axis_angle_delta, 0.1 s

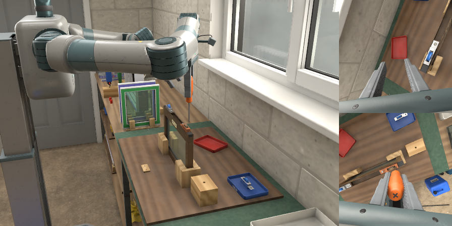R 547 -257 402, 1 -1 -100, -54 -84 0, 27. L 598 67 354, 52 -17 -83, -78 -48 -39, 46. Base. Camera 122 -1388 782, 27 89 -36, 95 -30 -1

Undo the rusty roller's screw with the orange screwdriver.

right position: -0.4 4.4 0.4; rotation: 0.00 0.01 -1.00 9.5; gripper: 1.7
left position: 0.0 0.1 0.0; rotation: -0.99 0.11 0.02 0.1
base: 0.0 0.0 0.0
